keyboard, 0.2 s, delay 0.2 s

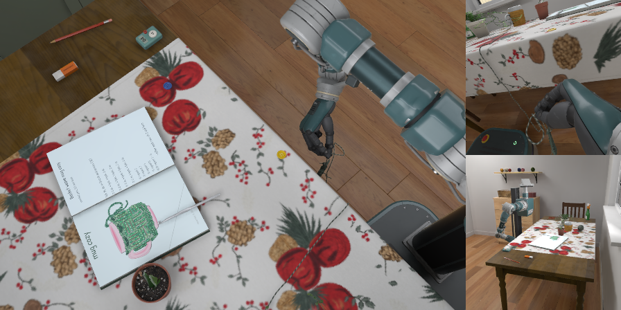R 201 1038 432, 35 64 -69, -89 -1 -46, 0, tips 16 42 125, 23 49 125, 7 47 125, -11 43 56, -22 42 51. Camera 1669, -4 92 38, 100 4 0

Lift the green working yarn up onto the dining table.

> r1
